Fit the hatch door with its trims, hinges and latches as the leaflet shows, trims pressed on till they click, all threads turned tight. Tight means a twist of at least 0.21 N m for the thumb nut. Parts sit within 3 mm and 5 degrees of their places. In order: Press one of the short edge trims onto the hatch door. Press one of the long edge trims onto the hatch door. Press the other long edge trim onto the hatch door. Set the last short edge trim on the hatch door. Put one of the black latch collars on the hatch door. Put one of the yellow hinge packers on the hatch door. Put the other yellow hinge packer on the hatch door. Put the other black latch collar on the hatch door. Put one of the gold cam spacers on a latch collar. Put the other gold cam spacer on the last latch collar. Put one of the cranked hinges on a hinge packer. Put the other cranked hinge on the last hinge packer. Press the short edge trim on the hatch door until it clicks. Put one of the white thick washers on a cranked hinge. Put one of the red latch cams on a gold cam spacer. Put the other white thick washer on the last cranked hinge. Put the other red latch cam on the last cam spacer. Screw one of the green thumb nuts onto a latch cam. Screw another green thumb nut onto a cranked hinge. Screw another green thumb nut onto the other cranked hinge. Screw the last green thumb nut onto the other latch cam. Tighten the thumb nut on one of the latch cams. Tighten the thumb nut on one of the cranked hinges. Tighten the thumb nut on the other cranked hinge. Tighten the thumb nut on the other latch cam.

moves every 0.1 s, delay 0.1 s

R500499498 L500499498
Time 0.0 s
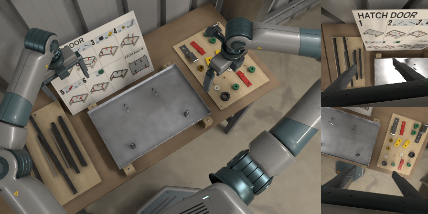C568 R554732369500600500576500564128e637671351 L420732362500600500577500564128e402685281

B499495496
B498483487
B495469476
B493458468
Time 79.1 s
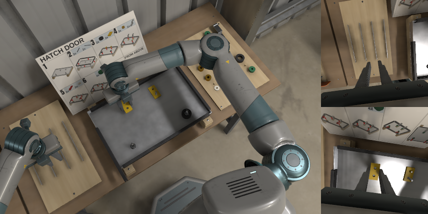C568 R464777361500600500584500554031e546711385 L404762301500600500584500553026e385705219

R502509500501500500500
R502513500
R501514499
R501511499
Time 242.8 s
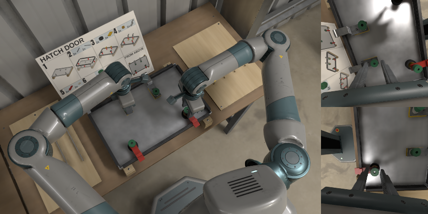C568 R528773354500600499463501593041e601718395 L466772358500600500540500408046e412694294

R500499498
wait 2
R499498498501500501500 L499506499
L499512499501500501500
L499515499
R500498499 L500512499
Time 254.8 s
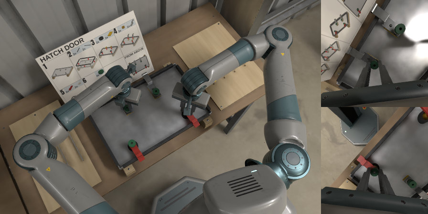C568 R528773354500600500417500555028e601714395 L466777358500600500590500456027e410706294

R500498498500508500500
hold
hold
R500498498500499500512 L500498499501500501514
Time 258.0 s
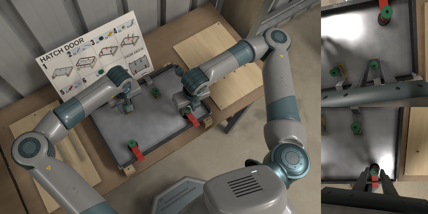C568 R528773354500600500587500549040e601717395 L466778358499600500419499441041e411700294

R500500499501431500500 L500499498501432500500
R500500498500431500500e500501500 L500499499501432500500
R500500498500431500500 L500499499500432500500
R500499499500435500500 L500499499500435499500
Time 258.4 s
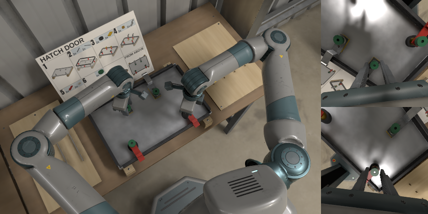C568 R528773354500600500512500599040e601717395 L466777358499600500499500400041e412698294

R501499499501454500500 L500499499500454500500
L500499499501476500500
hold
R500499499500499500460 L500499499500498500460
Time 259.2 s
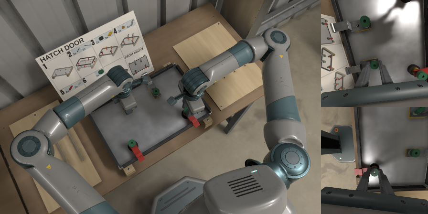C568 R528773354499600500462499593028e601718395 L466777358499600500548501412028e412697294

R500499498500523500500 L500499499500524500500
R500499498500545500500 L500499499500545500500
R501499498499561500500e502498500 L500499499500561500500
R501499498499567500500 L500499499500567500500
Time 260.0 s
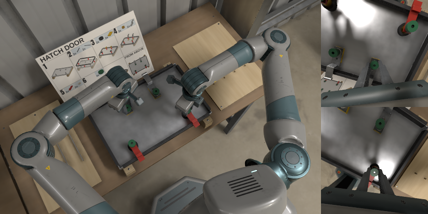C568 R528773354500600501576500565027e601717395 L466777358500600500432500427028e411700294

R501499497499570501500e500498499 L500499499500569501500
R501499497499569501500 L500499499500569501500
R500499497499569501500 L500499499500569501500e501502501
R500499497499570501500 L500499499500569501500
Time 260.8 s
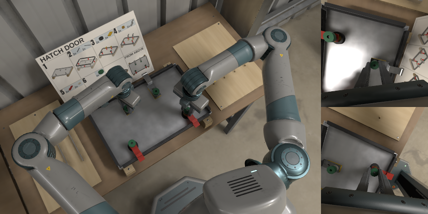C568 R528774354501600500559500419027e601716395 L466778358500600500433500574028e411703294

R500499498500570501500 L500499499500569501500
R500499498500570501500e503498500 L500499499500569501500
R500498498500570501500 L500499499500569500500
R500498498501570501500 L500499499500569500500
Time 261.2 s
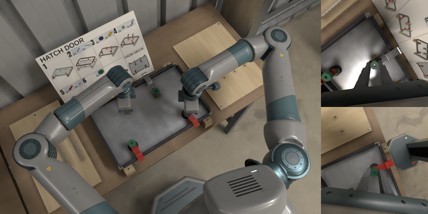C568 R528774354501600500490500400027e601716395 L466778358500600500499500600028e411704294

R500498498501569501500 L500499499500568500500e500501500
R500498498501569501500 L500499499500568500500
R500498498500569501500e502498500 L500499499500569500500
R500498498500569500500 L500498499500569500500
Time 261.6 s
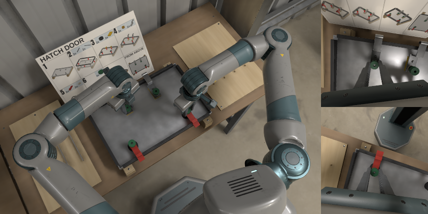C568 R528774354500600500414500449027e601715395 L466778358500600500580500561028e411705294

R500498498500569500500 L500498499500569501500
R500498498500569500500 L500498499500569501500
R500498498500569500500e499498500 L500498499500569501500
R500498498500565500500 L500498499500565501500
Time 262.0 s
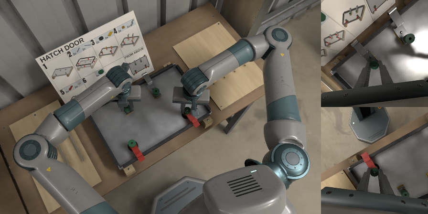C568 R528774354500600500404500529027e601714395 L466778358500600500598500482028e410706294

R500498498500546500500 L500498499500546501500
R501498498500524500500
hold
hold
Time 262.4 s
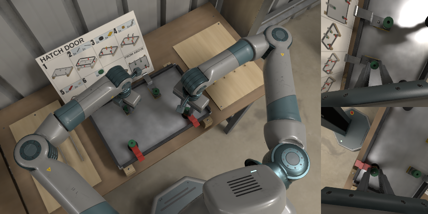C568 R528774354500600500423500564027e601714395 L466778358500600500584500445028e410707294

hold
R501498498500500500514 L500498499500500500512
hold
R500498499
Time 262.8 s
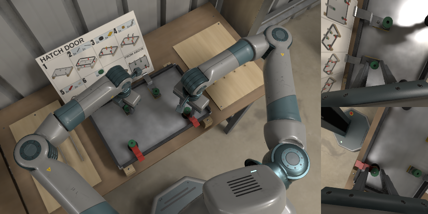C568 R528773354500600500424500565041e601714395 L466777358500600500583500445040e410707294

hold
R499499500500496500500 L500500499500497501500
R500499499500478500500 L500500499501479501500e501497501
R500499499500458500500 L500499499501458500500
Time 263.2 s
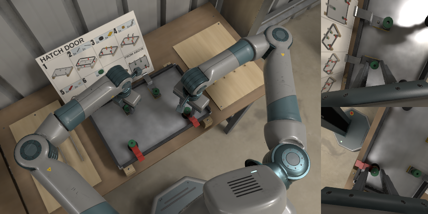C568 R528773354500600500419500559041e601714395 L466778359499600500587501451040e411706294

R500499498501443500500e501501501 L500499498501442500500
R500500499501438500500 L500499498500437499500
R500500499501436500500 L500499499500436499500
R500499499500436500500 L500499499500435500500
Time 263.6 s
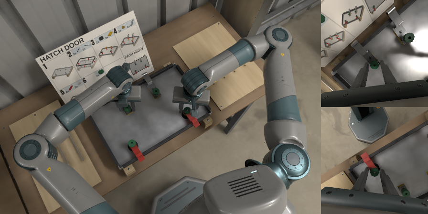C568 R528774354500600501400500492041e601714395 L466777358500600500598500520040e411706294

R500499498500436500500e501501500 L500500499500435500500e501498501
R500499498500436500500 L500500499500435500500
R500499499500436500500 L500499499501435500500
R500499499500436500500 L500499499501435500500
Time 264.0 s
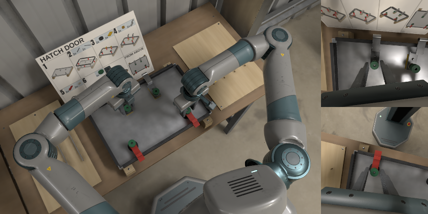C568 R528773354500600500434500425041e601715395 L466778358499600500556500583040e411705294

R500500499500436500500 L500499499501435500500
R501500499501436500500e500501500 L500499499501435499500e500497500
R500499499501435500500 L500499498500436499500
R500498499501435500500 L500499498500436500500
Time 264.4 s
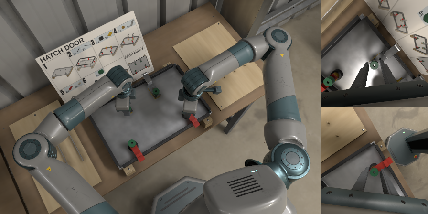C568 R528774354499600500505501400041e601715395 L466778359500600500481500598040e411703294

R500499498500436500500 L500499499500435500500
R500500499500436499500 L501499499501435500500
R500500499500436499500e501501501 L500499499501435500500
R500499499500436500500 L500499499501435500500
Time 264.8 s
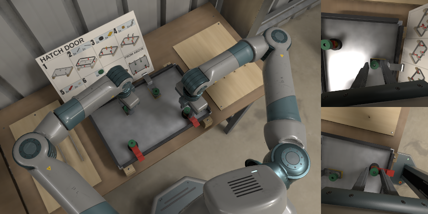C568 R528774354500600500574500432041e601717395 L466778358499600500417499556040e411703294

R500499498500436500500 L500499499500435500500e502496502
R501499499501436500500 L500499499500435500500
R500499499501436500500 L500499499501436500500
R500499499500436500500 L500500498501436500500
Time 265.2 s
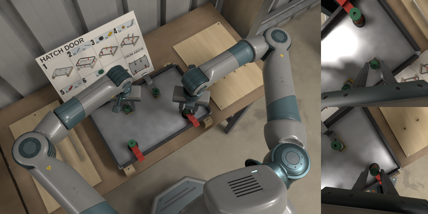C568 R528774354499600500600501503041e601717395 L466778359499600500402499482040e411701294

R500499499500436500500e498501499 L500500498501435500500
R500499498500436500500 L500499498500435499500e501495500
R500499499501436500500 L500499499500435499500
R500499499501439500500 L500498499500435500500
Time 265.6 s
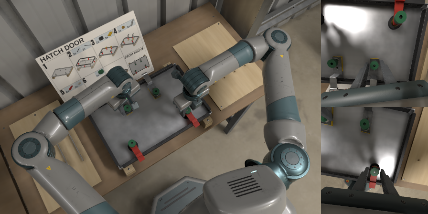C568 R528774354499600500570501572041e601717395 L466778358500600500443500418040e411700294

R500500499501457500500 L501499499500435500500
L501500499500439500500
R500499498500493500500 L500500499500457500500
hold
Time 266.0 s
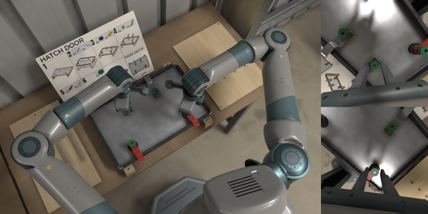C568 R528774354499600500539500592041e601718395 L466778358500600500505500400040e411699294

hold
R500499499500500500460 L500499499501499500460
hold
L500499499500500500500
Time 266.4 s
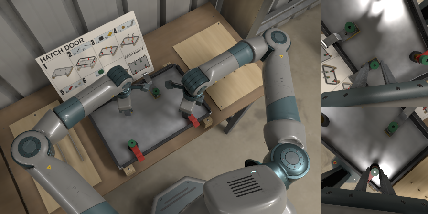C568 R528774354499600500538500592029e601718395 L466778359500600500516501401040e411699294

hold
hold
hold
L500499499
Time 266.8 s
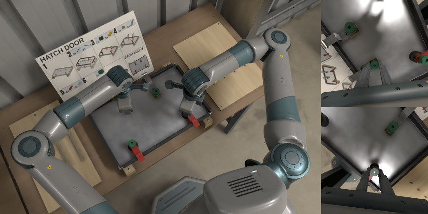C568 R528774354499600500538500592029e601718395 L466778358500600500516500401028e411699294

hold
R500499498500504500500 L500499499501504500500
R500499498500522500500 L500499499501522500500
R500499498500543500500e499498500 L500499499500543500500
R500499498500558500500 L500499499500559500500
R500499498500564500500 L500499499500565500500
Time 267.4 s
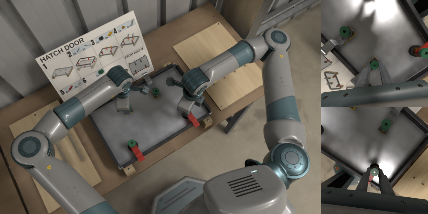C568 R528774354499600500558500582029e601718395 L466778358500600500494500400028e411699294

R500499498499566500500 L500499499500566500500
R500499498499566500500e500498500 L500499499500566500500e500504501
R500499498499566500500 L500499499500567500500
R500499498500566501500 L500499499500567500500
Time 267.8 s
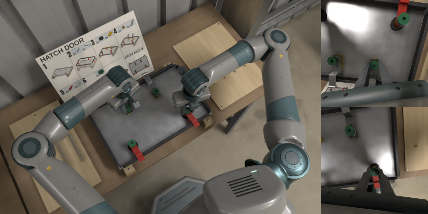C568 R528774354500600501598500518029e601717395 L466778358500600500425500434028e411701294

R500499498500566501500 L500499499500567500500
R500499498500566501500e501499500 L500498499500566500500
R500499498500567501500 L500498499500566501500
R501499498500567501500 L500498499500567501500
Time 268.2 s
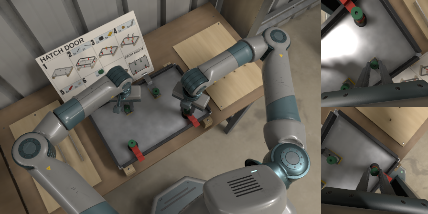C568 R528774354500600500576500435029e601716395 L466778358500600500402500518028e411703294

R501499498500566501500 L500498499500567501500e501500501
R501499498500566501500e503498500 L500498499500567501500
R501499498500566501500 L500498499500567501500
R501499498500566501500 L500498499500567501500
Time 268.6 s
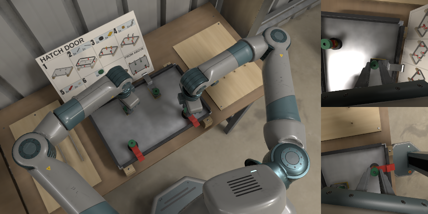C568 R528774354500600500516500401029e601716395 L466778358500600500436500577028e411703294

R501499498500566500500 L500498499500567500500
R501499498500566500500e499499500 L500498499500566500500
R501499498499566500500 L500498499500566500500
R501499498499567500500 L500498499500567500500
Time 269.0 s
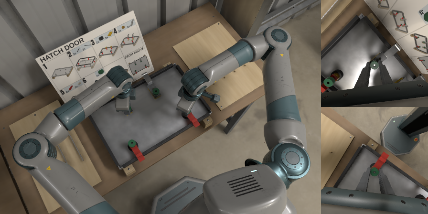C568 R528774354499600501433500426029e601715395 L466778358500600500521500598028e411705294

R500499498500567500500 L500498499500567500500e500502500
R500499499500563500500 L500498499500567500500
R500499499500545500500 L500498499500568501500
R500499499500525500500 L500498499500565501500
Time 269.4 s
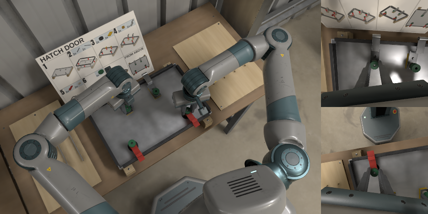C568 R528774354500600500401500484027e601715395 L466778358500600500578500562027e411705294

L500498498500547500500
L500499498500526500500
L500499498
hold
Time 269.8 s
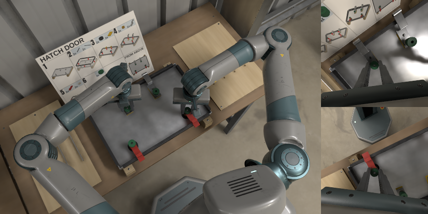C568 R528774354500600500400500503027e601715395 L466778358500600500600500509029e410706294

hold
L500499499500517500500
L500499499500531500500
L500499499500530500500e501498501
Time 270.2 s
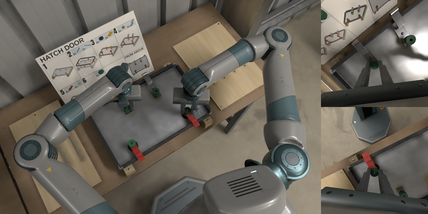C568 R528774354500600500400500504027e601715395 L466778358500600500600500503029e410706294

hold
hold
hold
hold
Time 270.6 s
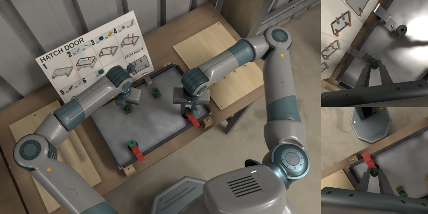C568 R528774354500600500400500505027e601715395 L466778359500600500597500476027e411705294

R500499499500501500513 L500499498500500501513
hold
hold
L500499499
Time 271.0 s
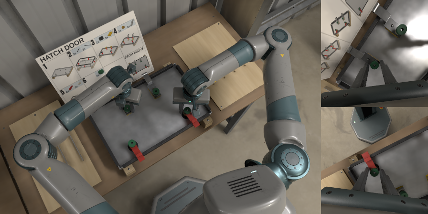C568 R528774354500600500400500505040e601715395 L466778358499600500597501476040e411705294

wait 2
R500485500500498500500e500488500 L500485498500497500500
R500473501501492500500 L499473496500492500500
R499472506501475500500 L497471489501475500500
R499482510500457500500 L495481481500458499500
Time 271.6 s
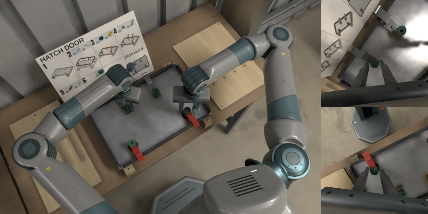C568 R528768355499600500400499500040e601710395 L466772358499600500598501482040e410701293

R497491515500444500500 L493488477500445499500
R496495516500439500503 L492492477500440499503
R495498516501437500500 L493493477500438500500
R494498515501437500500 L495494477500437500500
